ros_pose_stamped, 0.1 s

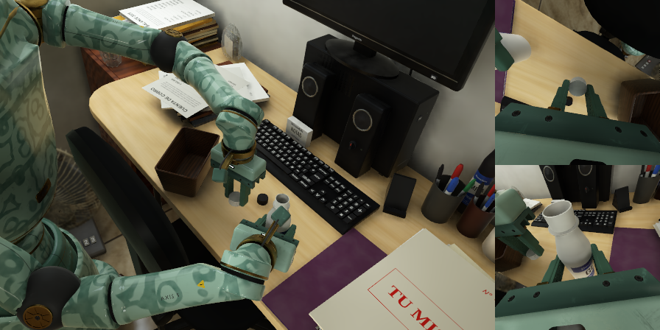R 670 -48 128, 28 85 -44, 95 -31 -1, 47. L 576 43 103, 1 -2 -100, -86 52 -2, 31. Camera 620 -566 769, -3 73 -68, 99 10 6
right_pose: {position: {x: 0.6701, y: -0.0480, z: 0.1276}, orientation: {x: -0.689, y: -0.496, z: -0.426, w: 0.313}}
right_gripper: {position: 0.0471}
left_pose: {position: {x: 0.5758, y: 0.0426, z: 0.1029}, orientation: {x: -0.491, y: 0.871, z: -0.012, w: 0.002}}
left_gripper: {position: 0.0307}

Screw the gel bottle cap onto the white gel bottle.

right_pose: {position: {x: 0.6445, y: -0.0465, z: 0.1518}, orientation: {x: -0.657, y: -0.533, z: -0.411, w: 0.338}}
right_gripper: {position: 0.0369}
left_pose: {position: {x: 0.5711, y: 0.0403, z: 0.1552}, orientation: {x: -0.555, y: 0.832, z: -0.007, w: 0.001}}
left_gripper: {position: 0.0206}
